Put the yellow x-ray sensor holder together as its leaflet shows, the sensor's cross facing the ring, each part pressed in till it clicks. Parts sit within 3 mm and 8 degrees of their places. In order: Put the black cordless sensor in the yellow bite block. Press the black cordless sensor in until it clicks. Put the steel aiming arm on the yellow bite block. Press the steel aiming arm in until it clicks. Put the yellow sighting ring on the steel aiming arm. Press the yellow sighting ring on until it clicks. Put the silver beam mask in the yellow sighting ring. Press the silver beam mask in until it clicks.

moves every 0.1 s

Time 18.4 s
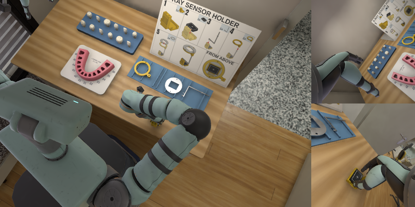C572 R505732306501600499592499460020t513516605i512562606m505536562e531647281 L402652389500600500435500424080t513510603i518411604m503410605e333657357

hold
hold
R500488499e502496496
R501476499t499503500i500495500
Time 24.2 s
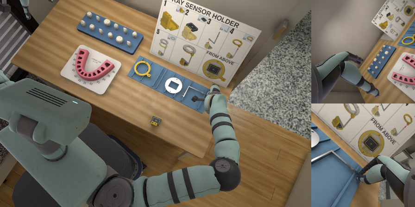C572 R566733336493600505548499588000t513533605i514546605m505537559e551655247 L402652389500600500435500424080t513510603i518411604m503410605e333657356

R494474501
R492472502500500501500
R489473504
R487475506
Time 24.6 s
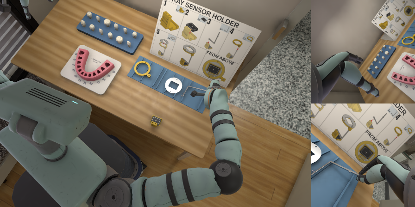C572 R563722337492600505548499588000t513533605i514546605m505537559e550650246 L402652389500600500435500424080t513510603i518411604m503410605e333657356

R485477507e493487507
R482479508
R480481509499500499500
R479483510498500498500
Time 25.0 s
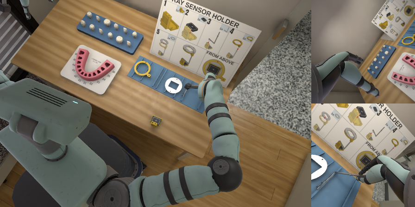C572 R556713342493600504548500588000t513533605i514546605m505537559e547644249 L402652389500600500435500424080t513510603i518411604m503410605e333657356

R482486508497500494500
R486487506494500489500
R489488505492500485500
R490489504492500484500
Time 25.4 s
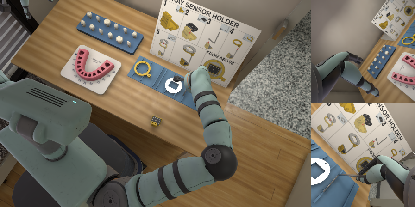C572 R550708345505600497548500588000t513533605i514546605m505537559e542637256 L402652389500600500435500424080t513510603i518411604m503410605e333657356

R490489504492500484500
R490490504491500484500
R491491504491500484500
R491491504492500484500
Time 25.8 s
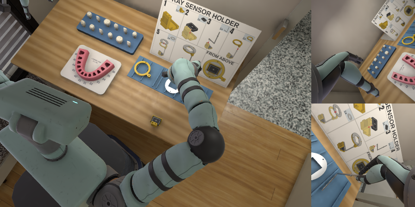C572 R546704347531593483548500588000t513533605i514546605m505537559e533630267 L401652389500600500435500424080t513510603i518411604m503410605e333657356

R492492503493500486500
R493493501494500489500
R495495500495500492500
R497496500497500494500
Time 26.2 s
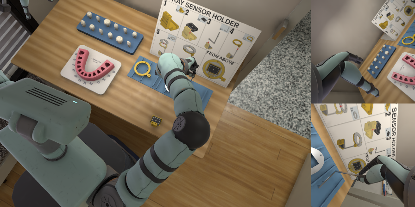C572 R544701348547585475548500588000t513533605i514546605m505537559e524627274 L401652389500600500435500424080t513510603i518411604m503410605e333657356

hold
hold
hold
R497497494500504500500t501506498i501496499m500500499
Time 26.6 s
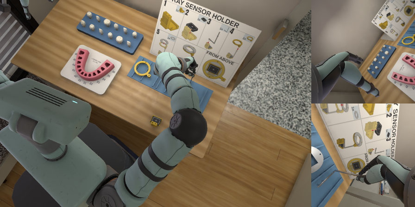C572 R544701348549583474547500588000t513533605i514546605m505537559e523626275 L402652389500600500435500424080t513510603i518411604m503410605e333657356

R494495489500508500500m500500498
R492492485499513500500m500500498
R490491481499516500500i500495498m500500498
R489491479499518500500
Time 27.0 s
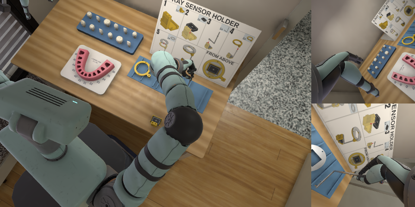C572 R540699342544583465562500578000t513534604i514546605m505537557e519623275 L401652389500600500435500424080t513510603i518411604m503410605e333657356

R489492478499519500500
R489492478499519501500
R488493478498519501500
R488494477498519500500
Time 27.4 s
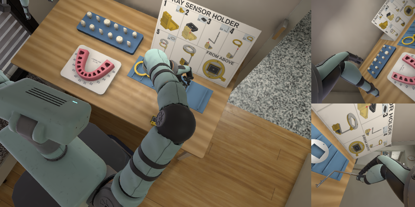C572 R535696333531583453582502558000t513533604i514546605m505537557e514619276 L401652389500600500435500424080t513510603i518411604m503410605e333657356

R489495477499519500500
R489495478499519500500e499501502
R489496478498519501500e502503501
R490497477498519501500e500501501
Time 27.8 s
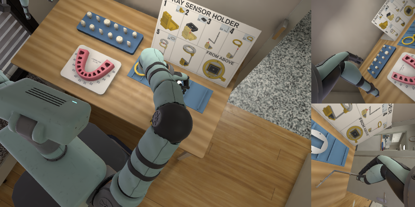C572 R529694323517582445595503533000t513533604i514546605m505537557e513618276 L401652389500600500435500424080t513510603i518411604m503410605e333657356

R489497477499519500500
R489497477499519500500
R489499477498519501500
R489499477498519501500
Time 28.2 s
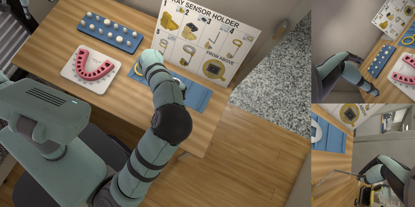C572 R524694315502581442600503508000t513533604i514546605m505537557e513617275 L401652389500600500435500424080t513510603i518411604m503410605e333657356

R489499476499519501500
R490500476499519501500
R490501477499518500500
R490501478499517500500
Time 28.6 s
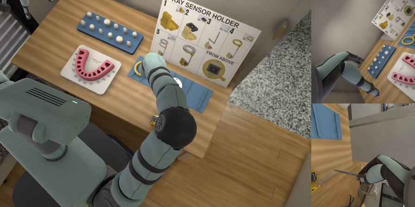C572 R518695304484580443597503477000t513533604i514546605m505537557e515617272 L402652389500600500435500424080t513510603i518411604m503410605e333657356

R491501480499516501500
R493501483499513501500
R495501487499510500500
R497504492499506500500
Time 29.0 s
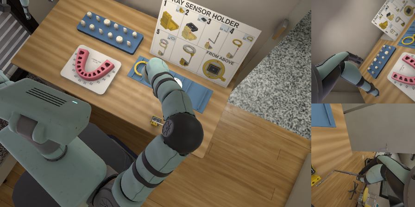C572 R515695297472580446591503458000t513533604i514546605m505537557e519618270 L402652389500600500435500424080t513510603i518411604m503410605e333657356

R498506496
R499504498500501501500
hold
hold
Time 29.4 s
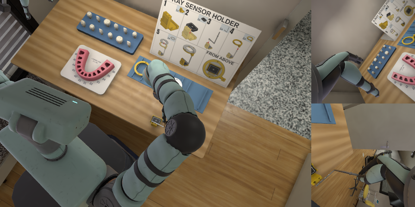C572 R514698296470579446590504456000t513533604i514546605m505537557e520619270 L401652389500600499435500424080t513510603i518411604m503410605e333657356

hold
R499500498501498498500
R499502498502497497500
R499502498502497498500
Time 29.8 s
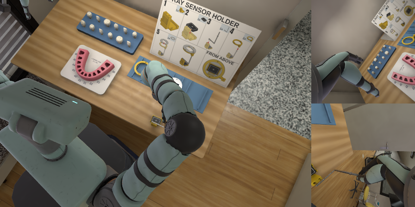C572 R514698296473580447591503458000t513533604i514546605m505537557e520619270 L401652389500600500435500424080t513510603i518411604m503410605e333657356

R499502498502498499500
R500502498
R501502498
R500502499
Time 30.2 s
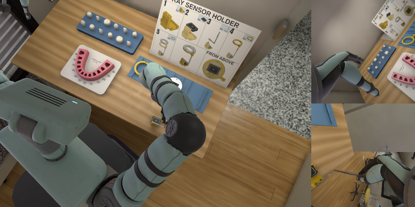C572 R514700296475581448592502460000t513533604i514546605m505537557e520619270 L401652389500600500435500424080t513510603i518411604m503410605e333657356

R500503499
hold
hold
hold
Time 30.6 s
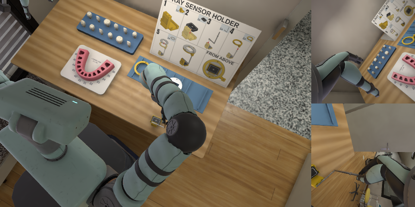C572 R514701296475582448592502460000t513533604i514546605m505537557e521620271 L401652389500600500435500424080t513510603i518411604m503410605e333657356

R500499498500500499500t500503499i500498500
Rt501500500i500499500
Rt500499500i500501500
Rt500498500i500501499
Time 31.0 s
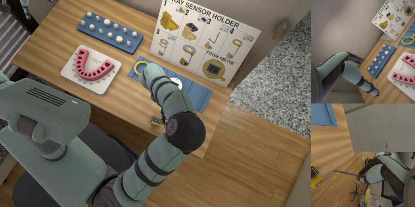C572 R514701296476582448592501460000t513532605i513547605m505537557e520620271 L401652389500600500435500424080t513510603i518411604m503410605e333657356

Rt500498500i500502500
Rt500497500i500503500
Rt500493500i499506500m500500502
Rt500494500
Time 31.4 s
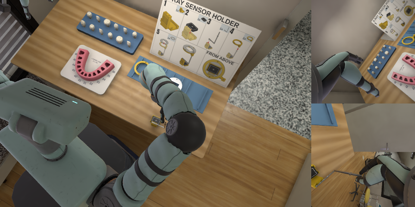C572 R514701296476582448592501460002t513529605i513550605m505537557e520620271 L401652389500600500435500424080t513510603i518411604m503410605e333657356

hold
Rm500500502
R500494499
R500485499m500500502
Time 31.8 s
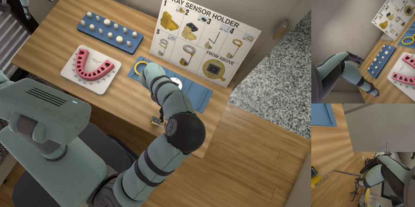C572 R514699296476582448592501460008t513525605i513554605m505537560e520620271 L402652389500600500435500424080t513510603i518411604m503410605e333657356

R500480498m500500502
R500481498
R500487499m500500502
hold
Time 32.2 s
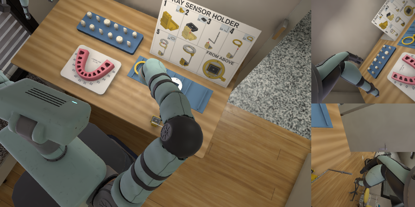C572 R514693296476582448592501460008t513525605i513554605m506536562e518615268 L401652389500600500435500424080t513510603i518411604m503410605e333657356

hold
R500499498
hold
Rt500499500i500502501
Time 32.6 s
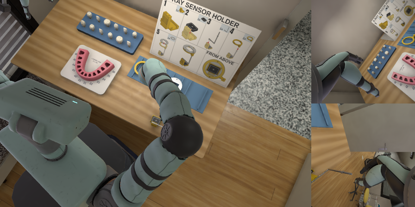C572 R514693296476582448592501460008t513525605i513554605m506536562e518615268 L401652389500600500435500424080t513510603i518411604m503410605e333657356

Rt499492501i500511502m499501509
Rt499479502i502523502m498511529
Rt500471499i502527499m497537539
Rt501474497i505523497m498548531
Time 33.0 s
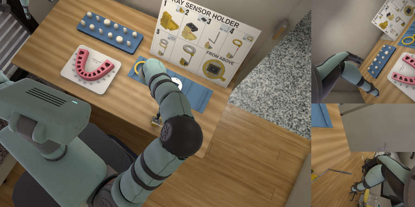C572 R514693296476582448592501460054t512501606i514579607m503558599e518615268 L401652389500600500435500424080t513510603i518411604m503410605e333657356

Rm500537513
Rt500492498m501521502
Rm501510499
hold
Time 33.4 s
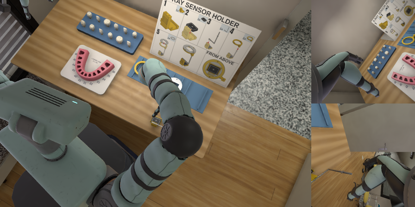C572 R514693296476582448592501460081t513490603i518588605m504588605e518615268 L401652389500600500435500424080t513510603i518411604m503410605e333657356

hold
hold
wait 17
R499499500501504499500t500503501i500499500m500498500
R498499502501508497500t500511501i500493500m500492500
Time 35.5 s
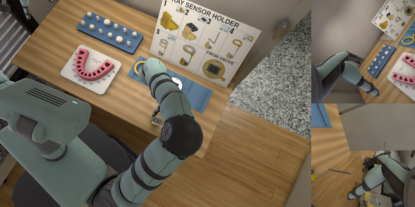C572 R514693297475582449590500456081t512491604i518586605m504589605e518615268 L401652389500600500435500424080t513510603i518411604m503410605e333657356

R496499504502512495500t500516501i500488500m500487500
R495498505503515493500i500490499m500487500
R495498505503517493500t500510500i500490500m500487501
R494498505503518493500t500503500i500497500m500498500
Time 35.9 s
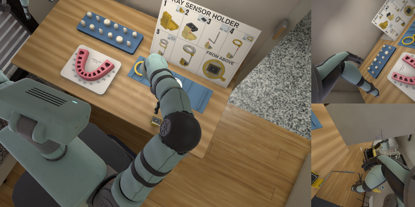C572 R511693300472587458577494436052t513507605i518573605m504572605e517617270 L401652389500600500435500424080t513510603i518411604m503410605e333657356

R495499505503517493500t500506500i500494500m500498500
R495499504502517493500t500502500m500496500
R496498503502517493500t500503500i500498500m500497500
R496498503503517493500t500500499i500499500
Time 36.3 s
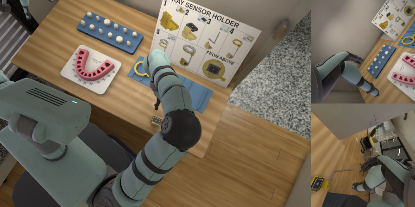C572 R509693303473591469556489418046t513511605i518569605m504570605e518619272 L401652389500600500435500424080t513510603i518411604m503410605e333657356

R496500503503518493500t500499500m500499500
R496501503503518493500t500499500
R496502502503517493500
R497504502502517493500
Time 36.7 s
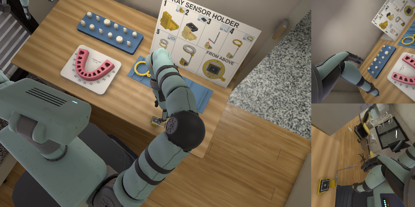C572 R508694305477595480531487406047t513510604i518568605m504569605e520621272 L401652389500600500435500424080t513510603i518411604m503410605e333657356

R497507502503517493500
R497510501503517493500
R497514500503518493500
R497516500503518493500
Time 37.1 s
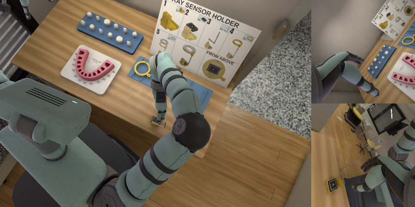C572 R506700306483598489503489401046t513510604i518568605m504569605e525625272 L401652389500600500435500424080t513510603i518411604m503410605e333657356

R498518500503517493500
R498520500503517493500
R498521500503517493500
R498522499503517493500
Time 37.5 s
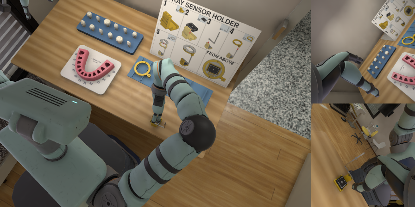C572 R506709307492600496477494403046t513510604i518568605m504569605e529631272 L401652389500600500435500424080t513510603i518411604m503410605e333657356

R499522499502516493500
R499520499502514494500
R499519498502510496500
R500519498502505498500
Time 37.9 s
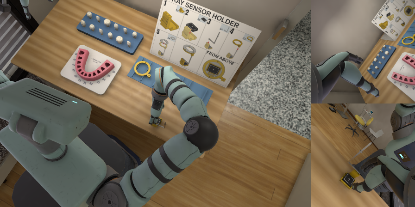C572 R506719307500600499459499409046t513510604i518568605m504569605e532636273 L401652389500600500435500424080t513510603i518411604m503410605e333657356

R500517498501502499500
R500513499e498506507
R500510499e498505506
R500508498
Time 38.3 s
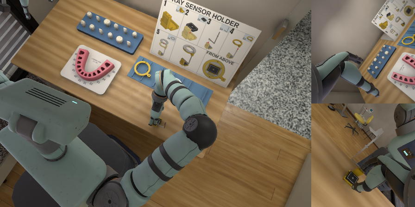C572 R505724307500600499458499409046t513510604i518568605m504569604e533639275 L401652389500600500435500424080t513510603i518411604m503410605e333657356

R500510499
R501513500i500501501m499500501
hold
hold
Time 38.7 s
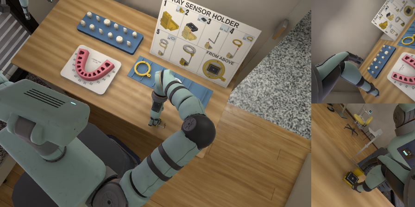C572 R505725307500600497458497409045t513510604i518567604m504568604e532640276 L401652388500600500435500424080t513510603i518411604m503410605e333657356

R502506500
R502500500m498501502
R501496500i500502501
R500492499i500502501m499501502
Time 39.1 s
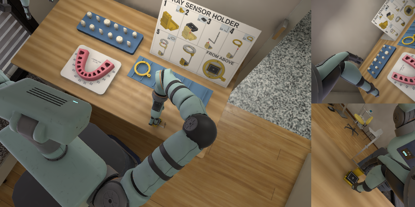C572 R506724307500600498458498409046t513510604i518569606m503569605e532639275 L402652389500600499435499424080t513510603i518411604m503410605e333657357

Ri500501500
Ri500499500m501500500
R500498498m501499499
hold
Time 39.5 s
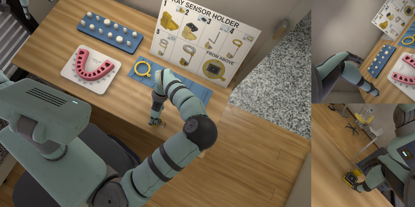C572 R506722307500600499458500409046t513510604i518569606m503569606e533638274 L401652389500600500435500424080t513510603i518411604m503410605e333657356

hold
hold
R500487498
R499477500500501500500
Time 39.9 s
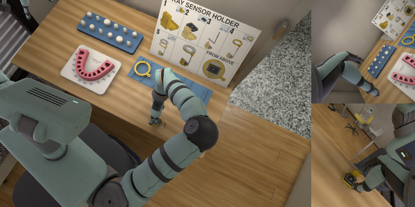C572 R506719307500600500458500409046t513510604i518569606m503569606e533637273 L402652389500600500435500424080t513510603i518411604m503410605e333657357

R498479506500507500500
R497488513500514500500
R497496517500518500500
R497500518500519501500
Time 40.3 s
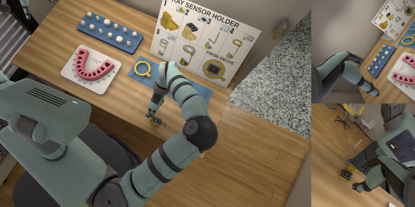C572 R504715314500600499440499420046t513510604i518569606m503569606e532636273 L401652389500600500435500424080t513510603i518411604m503410605e333657356

R497502518500518501500
R496502518501518500500
R495502518501519500500
R496501518501519500500
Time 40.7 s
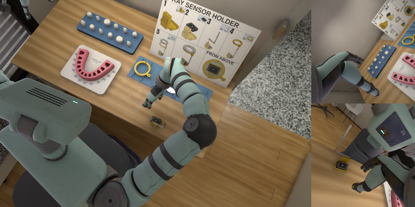C572 R503716321500600499422499438046t513510604i518569606m503569606e533640275 L401652389500600500435500424080t513510603i518411604m503410605e333657356

R496502517501519500500e499506506
R496502517501519500500
R496501518501519500500
R496502518500518500500
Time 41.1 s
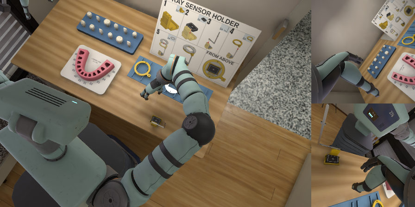C572 R501717331500600499406500466046t513510604i518569606m503569606e532643277 L401652389500600500435500424080t513510603i518411604m503410605e333657356

R496502518500518500500
R497502518501519500500
R496501517501519500500
R496501517501519500500
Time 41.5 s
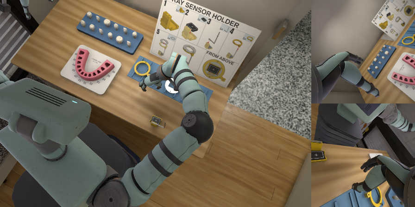C572 R500719339500600499400500490046t513510604i518569606m503569606e532645279 L401652389500600500435500424080t513510603i518411604m503410605e333657356

R496502517501519500500
R496502518501519500500
R496501518501518500500
R497501518501518500500
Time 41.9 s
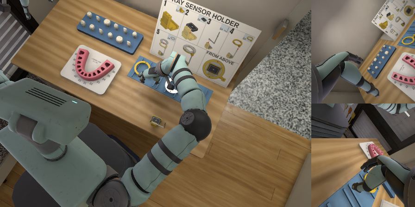C572 R498720348499600499402500522046t513510604i518569606m503569606e531646280 L401652389500600500435500424080t513510603i518411604m503410605e333657356

R497502518501519500500
R496502517501519500500
R496501517501519500500
R496501517501518500500
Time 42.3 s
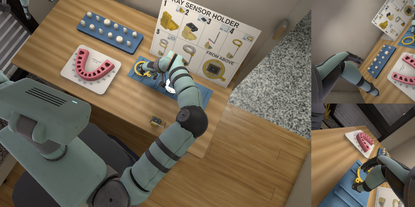C572 R496721357499600499413500549046t513510604i518569606m503569606e529646283 L401652389500600500435500424080t513510603i518411604m503410605e333657356

R496501515501516499500
R497500512501513499500
R498500508501509500500
R499500505501506500500
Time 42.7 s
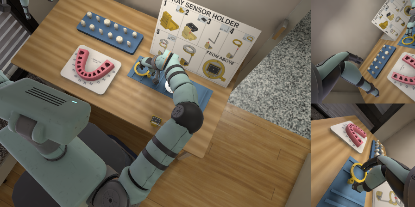C572 R495722362499600500423500564046t513510604i518569606m503569606e526645285 L401652389500600500435500424080t513510603i518411604m503410605e333657356

hold
R500498499500501500500
hold
hold
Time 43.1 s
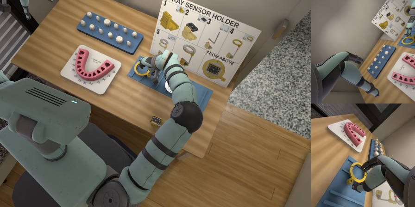C572 R495722363499600500424500565046t513510604i518569606m503569606e525644286 L401652389500600500435500424080t513510603i518411604m503410605e333657356

R500507499
R500514499
R500516498
R500515498501501500500
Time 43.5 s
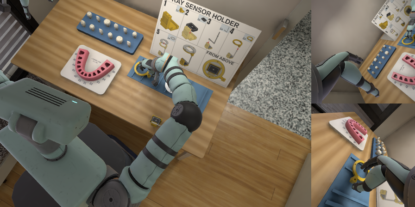C572 R495729363499600500424500565046t513510604i518569606m503569606e525648287 L401652389500600500435500424080t513510603i518411604m503410605e333657356

R500512498
R500508498
R500506498
R500506499
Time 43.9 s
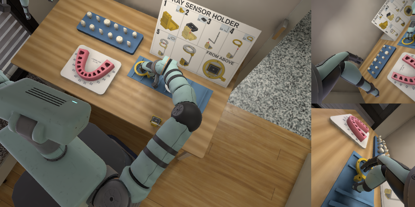C572 R495733363499600500425499566046t513510604i518569606m503569606e526651287 L401652389500600500435500424080t513510603i518411604m503410605e333657356

hold
hold
Rt500503500i500497500m500497500
Rt500505500i500495500m500495500
Rt500505500m500494500
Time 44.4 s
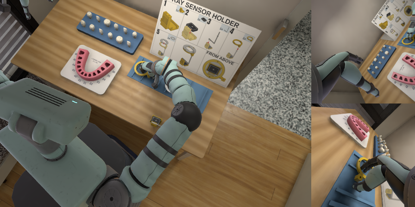C572 R495734363499600500425499566042t513512604i518566606m503566606e526652288 L401652389500600500435500424080t513510603i518411604m503410605e333657356

Rt500505500i500494500m500494500
R500499498t500504500i500493499m500499499
Rt500504500i500493499
Rt500501500i500494500
